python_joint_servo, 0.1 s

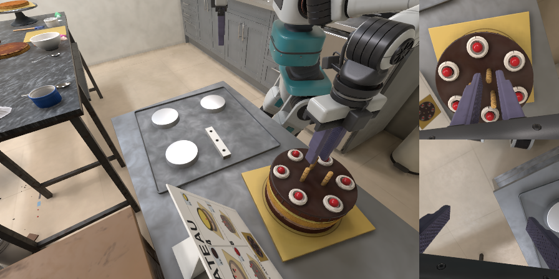R joints 95 16 -79 105 -82 100 -90, 373 -15 218, 0 0 -100, 0 100 0, 128. L joints 69 131 -80 99 -77 83 -102, 115 659 167, 0 -1 -100, -94 -34 0, 24. Torso joints 355. Base. Camera 332 985 545, 9 -70 -71, -100 -8 -5
right.servo_j([1.659, 0.286, -1.383, 1.832, -1.432, 1.753, -1.575])
right.gripper.move(0.128)
left.servo_j([1.211, 2.295, -1.391, 1.728, -1.346, 1.446, -1.785])
left.gripper.move(0.024)
torso.move(0.355)
base.move(0.000, 0.000, 0.000)

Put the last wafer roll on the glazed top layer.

right.servo_j([1.659, 0.287, -1.383, 1.832, -1.432, 1.753, -1.575])
left.servo_j([1.182, 2.332, -1.285, 1.776, -1.307, 1.519, -1.751])
left.gripper.move(0.064)
